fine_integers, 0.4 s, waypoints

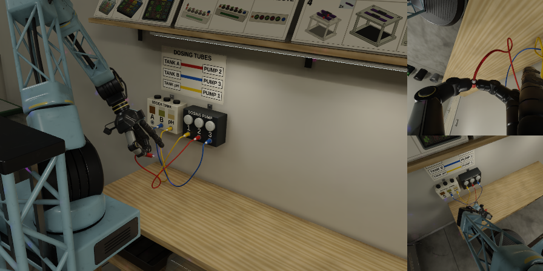R 525 171 1063, 10 -53 -84, 92 38 -13, 7, tips 0 -18 159, 30 108 170, 0 12 160, -30 99 175. Base. Camera -405 -651 1632, 79 49 -37, 54 -84 5
52503,17121,106259,14533,22713,-5708,662,0,-1816,15876,3034,10826,17015,0,1176,16046,-3034,9868,17505,0,0,0

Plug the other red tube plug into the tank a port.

55428,24887,106244,8781,24945,-5215,0,0,-202,14815,3034,10792,17038,0,-1196,14486,-3034,9836,17521,3,1,-2
